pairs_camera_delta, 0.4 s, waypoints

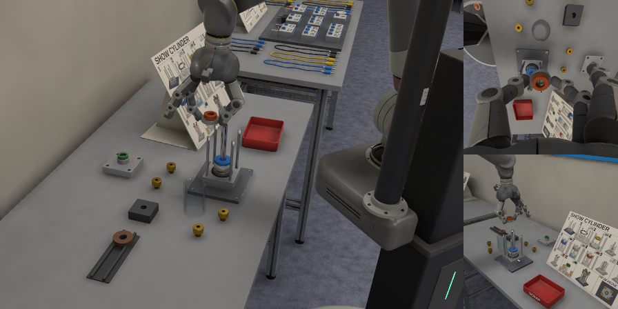R -52 -96 1315, -11 85 52, -96 -23 17, 39, tips 0 -33 176, 30 95 176, 0 29 178, -30 99 175. Base. Camera 824, 6 -86 -51

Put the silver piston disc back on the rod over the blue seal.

position x=+35 y=-9 z=+45 rotation rx=+0.3 ry=+1.0 rz=-0.2 grip=-15 thumb thumb_x=+0 thumb_y=+11 thumb_z=-3 index index_x=+0 index_y=+0 index_z=+0 middle middle_x=+0 middle_y=-18 middle_z=-5 ring ring_x=+0 ring_y=+0 ring_z=+0 | base forward=+0 left=+0 turn_left=+0.0
